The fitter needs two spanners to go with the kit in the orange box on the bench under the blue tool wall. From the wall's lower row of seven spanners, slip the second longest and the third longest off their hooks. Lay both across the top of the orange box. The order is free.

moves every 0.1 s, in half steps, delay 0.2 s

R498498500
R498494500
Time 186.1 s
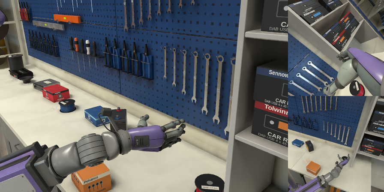C520 R512590425544502590590499456093t515490622i521603619m504605623r487605619l472601598e442603394

R498484498e502486500
R496468498e500470500
R496452498e502454502
R498442500e502446500
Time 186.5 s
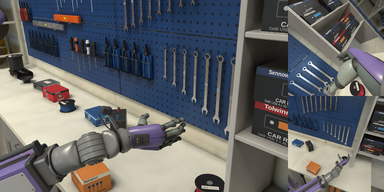C520 R512587425544502590590499456093t515490622i521603619m504605623r487605619l472601598e442600394

R498446500e504448502
R498452500e502454502
R498452498e502454502
R498450498e502452500
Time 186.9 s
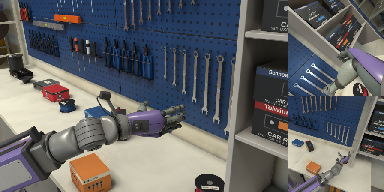C520 R512577425544502590590499456093t515490622i521603619m504605623r487605619l472601598e442590394

R496448498e500450500
R496450499e500452500
R498450500e502452502
R498454500e502456500
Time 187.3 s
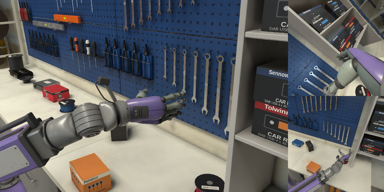C520 R512567425544502590590499456093t515490622i521603619m504605623r487605619l472601598e442580394

R498462498e502462502
R496476498
hold
hold
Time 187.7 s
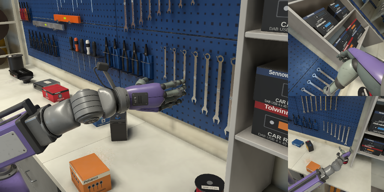C520 R512560425544502590590499456093t515490622i521603619m504605623r487605619l472601598e442573394

hold
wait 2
Ri499500500m500496501r500499500
Ri497500500m500479500r500485503l500495503
Ri496500500m501449487r500456498l502473507
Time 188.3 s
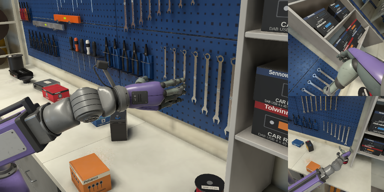C520 R512560425544502590590499456093t515490622i521603619m504605623r487605619l472601598e442573394

Ri496500500m502443471r503435474l506447497
Rm502459470r504446459l509442475
Ri498500500r503473467l507462470
Rm501494492r501495484l505484475
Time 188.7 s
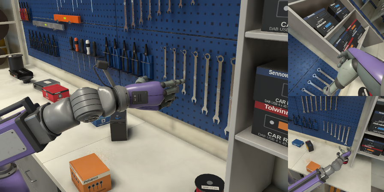C520 R512560425544502590590499456071t515490622i517603619m505548605r489547608l475560603e442573394

Rm500496493r500498496
Rt500501500i500499500r501498494l502498494
R500498500t500505500i500496501
R502498500t500508500i500493502r500499496
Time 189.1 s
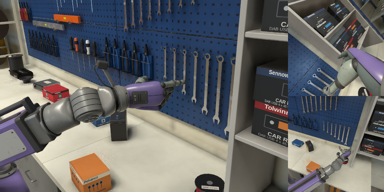C520 R512560425544502590590499456065t515490622i515603619m506537589r491533583l482533573e442573394

R507500505502502498500t500510500i500491503
R515500510t500511500
R528504520504504497500t500511500i500494501
R541506529507504495500t500511500i500494501
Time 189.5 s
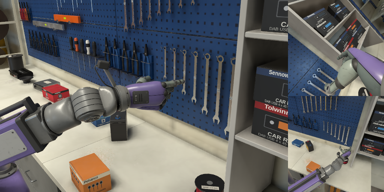C520 R514560426545502589589499455051t515500622i515595621m506536587r491531579l482532570e444573395

R553512541509506495500t500509500i500492501
R562514550509508495500t500507500i500492501
R569522559511510493500t500505500i500491501
R572526566511512493500t500504500i500490500
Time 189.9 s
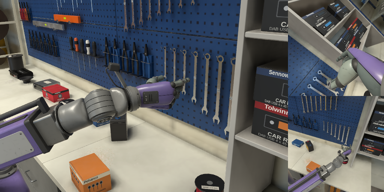C520 R523562432548496588588498452034t515512622i516586622m506536587r491531579l482532570e452577403

R572532572511512493500t500504500i499489500
R569536575509512493500t500505500i499490500
R563544579509514495500t500506500i500496500
R558548582508514497500t500506500i500497500
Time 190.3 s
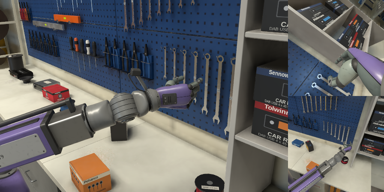C520 R538567446553488584584498446022t515518622i515574623m506536587r491531579l482532570e465585418

R550552583508514497500t500497500i500496500
R544556582506514497500t500507498i501487498m500499497r500499497l501500498
R538560581506514497500t500503500i500499500m500501500r500500499l501500500
R534564583506514499500t500504499i500499500m500501500
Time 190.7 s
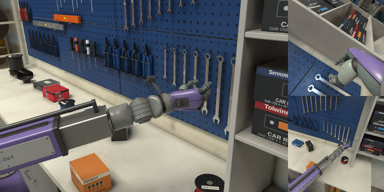C520 R550576462560481577579498438016t515521622i515568623m506536587r491531578l482532570e475595437

R528566584504514499500t500501501i499506501l500500502
R519568585504514499500
R515566585502514498500
R514562582502512498500
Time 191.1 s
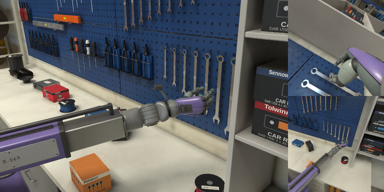C520 R557589479567478570572499431011t515526622i515567623m506537587r491531578l482532570e481607456

R516556577502510500500
R519548571502510500500
R522538561500508500500
R524528551
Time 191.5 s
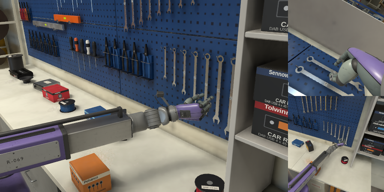C520 R560602495573476564566500425011t515526622i515568623m506537587r491531578l482532570e484617474

R525516540500502500500
R524506529
R520500521
R513498512
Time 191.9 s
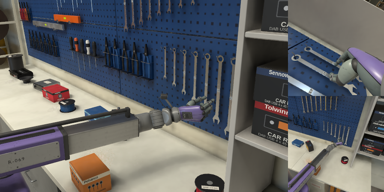C520 R566607505575476562564500423011t515526622i515568623m506537587r491531578l482532571e490621483

R507498505
R504498501
hold
hold
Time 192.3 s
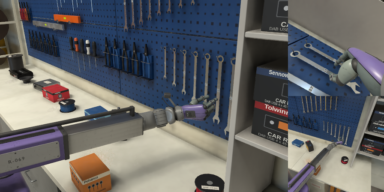C520 R569607508575476562564500423011t515526622i515568623m506537587r491531578l482532571e492621485

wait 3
R496494498
R497494496
hold
hold
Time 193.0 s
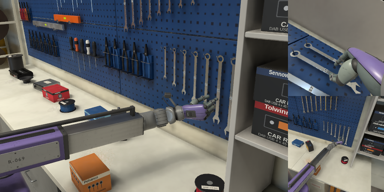C520 R568607508575476562564500423011t515526622i515568623m506537587r491531578l482532571e492621485

hold
R500498500
hold
R504498502
R505498505
R511500509500502500500
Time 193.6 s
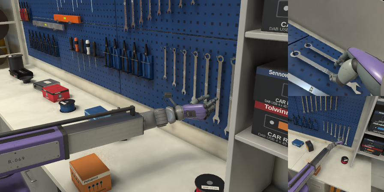C520 R569607508575476562564500423011t515526622i515568623m506537587r491531578l482532571e493621486

R517500512
R520500515
R522500517
R520500517
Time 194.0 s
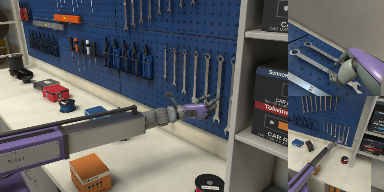C520 R572607510575476561563500422011t515526622i515568623m506537587r491531578l482532571e496621489

R518500514
R515498510
R511498507
hold
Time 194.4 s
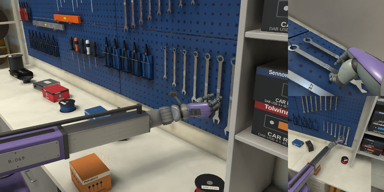C520 R576608514575476561563500422011t515526622i515568623m506537587r491531578l482532571e500622492

R502498500
hold
hold
hold
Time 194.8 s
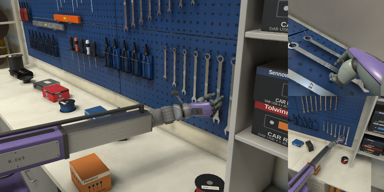C520 R577608515575476561563500422011t515526622i515568623m506537587r491531578l482532571e501622493

Rt500505500i501495500
Rt500507499i501494499
Ri501494499
Rt500505500i500498500
Ri500502500
Rt500504500i500501500
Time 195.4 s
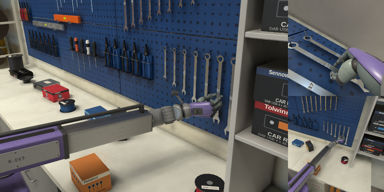C520 R577608515575476561563500422002t515532622i516562622m506537587r491531578l482532571e501622493

Rt500505500i500497500
Rt500503500i500498500
Rt500506497i500496499m500499499r500500499l501500499
Rt501513494i501489497m500498496r500499496l501500497
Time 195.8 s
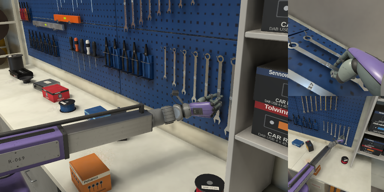C520 R577608515575476561563500422000t515536623i516564622m506537587r491531578l482532571e501622493

Rt502518491i503482495l502499496
R498498498m500498496r500499496l502499496
Rt502516493m501498496r500499496l502500496
Rt502515494m501499496r500499496l501500496
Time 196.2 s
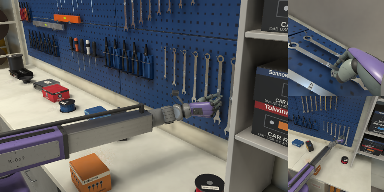C520 R577608515575476561563500422000t515538621i516563622m506535583r491531575l482531567e501622493

Rm500499496r500499496l501499496
Rm500499496r500499496l501499496
Rm500499496r500499496l501500496
Rm500499496r500499496
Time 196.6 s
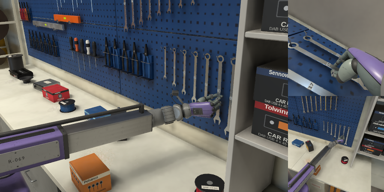C520 R577608515575476561563500422000t515538621i516563622m507533578r492529571l483530562e501622493

Rm500499496r500500496
R498496498m500499496r500500496l500501499
R498494498
R496492498m500500497r500500496
R494490497
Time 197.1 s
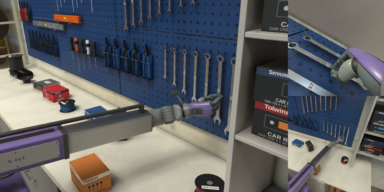C520 R577608515575476561563500422000t515538621i516563622m507532572r492529566l483531557e501622493

R493490495
R489490491
R486490486
R480490483
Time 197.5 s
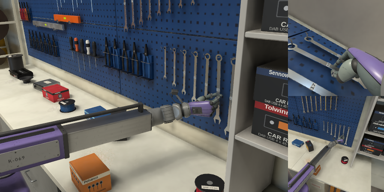C520 R576606514575476561563500423000t515538621i516563622m507532570r492528565l483531556e500620492

R476490481
R473490476
R471490474
R465492471500500502500
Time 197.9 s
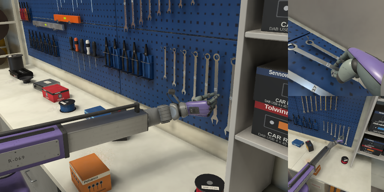C520 R572605511575476561563500423000t515538621i516563622m507532570r492528565l483531556e495619489

R462494467498500502500
R456496462496496503500
R453502460493492507500
R447508461491484511500
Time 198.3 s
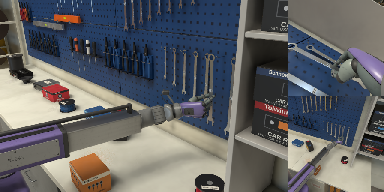C520 R564604505575478562564500423000t515538621i516563622m507532570r492528565l483531556e488618482

R442514462489478511500
R438518466486472512500
R435522474486468512500
R438522484484466512500
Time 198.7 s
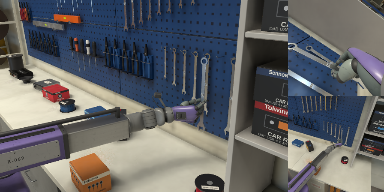C520 R553608498567489573574499433000t515538621i516563622m507532570r492528565l483531556e477616468

R440522492485466510500
R445518501485466510500
R447518507483464508500
R448516512483462508500
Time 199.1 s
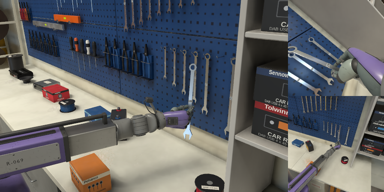C520 R541613497549502587587500451000t515538621i516563622m507532570r492528565l483531556e469615456

R450514512483464506500
R450514512481464506500
R448514510481464504500
R447514507481464504500t504515494
